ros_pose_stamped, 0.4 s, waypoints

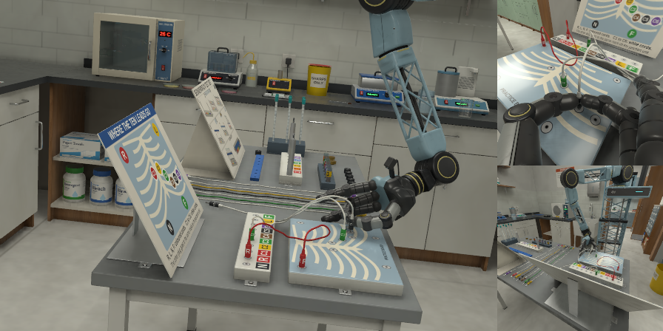R 445 -178 854, 84 35 -40, 39 -92 1, 3, tips 0 -15 158, 30 95 176, 0 11 162, -30 95 176. Camera 908 1138 1298, -15 -96 -24, -99 13 9
pose: {position: {x: 0.4454, y: -0.1783, z: 0.8539}, orientation: {x: -0.820, y: -0.171, z: -0.536, w: 0.103}}
gripper: {position: 0.0026}
thumb: {thumb_x: 0.0000, thumb_y: -0.0151, thumb_z: 0.1585}
index: {index_x: 0.0303, index_y: 0.0954, index_z: 0.1764}
middle: {middle_x: 0.0000, middle_y: 0.0108, middle_z: 0.1618}
ring: {ring_x: -0.0303, ring_y: 0.0950, ring_z: 0.1761}

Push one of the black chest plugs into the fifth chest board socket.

pose: {position: {x: 0.4443, y: -0.1800, z: 0.8461}, orientation: {x: -0.822, y: -0.171, z: -0.534, w: 0.103}}
gripper: {position: 0.0000}
thumb: {thumb_x: 0.0000, thumb_y: 0.0022, thumb_z: 0.1464}
middle: {middle_x: 0.0000, middle_y: -0.0168, middle_z: 0.1410}
